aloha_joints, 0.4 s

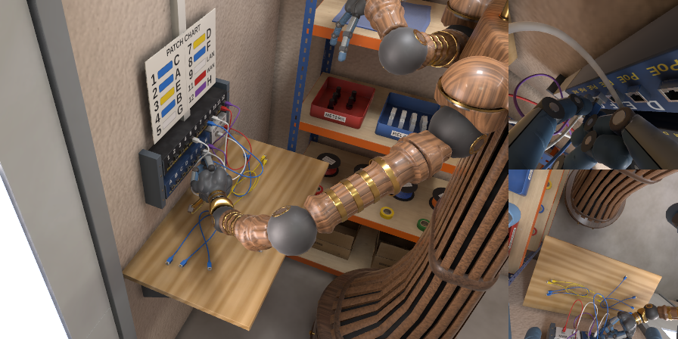R joints -72 103 57 136 -132 -113 -139, 356 -165 593, -19 14 -97, 43 90 5, 195, tips 0 -118 175, 118 0 175, 0 125 171, -125 0 171. L joints 50 74 -130 86 -115 -40 94, 787 121 213, 61 -79 1, 79 61 2, 0, tips 0 -21 149, 13 -3 180, 0 24 105, -13 -2 180. Torso joints 479. Base. Camera 266 1226 1254, 22 -72 -66, -94 -34 5
[0.878, 1.289, -2.267, 1.497, -2.008, -0.697, 1.648, 0.00, 0.000, -0.021, 0.149, 0.013, -0.003, 0.180, 0.000, 0.024, 0.105, -0.013, -0.002, 0.180, -1.256, 1.799, 0.994, 2.373, -2.302, -1.979, -2.420, 1.00, 0.000, -0.118, 0.175, 0.118, 0.000, 0.175, 0.000, 0.125, 0.171, -0.125, 0.000, 0.171, 0.479, 0.000, 0.000, 0.000]

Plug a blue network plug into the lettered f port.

[0.870, 1.289, -2.265, 1.482, -2.006, -0.699, 1.657, 0.00, 0.000, -0.026, 0.142, -0.003, 0.001, 0.171, 0.000, 0.025, 0.111, 0.003, 0.001, 0.171, -1.254, 1.798, 0.996, 2.370, -2.300, -1.979, -2.419, 1.00, 0.000, -0.119, 0.175, 0.118, 0.000, 0.175, 0.000, 0.124, 0.171, -0.125, 0.000, 0.171, 0.479, 0.000, 0.000, 0.000]
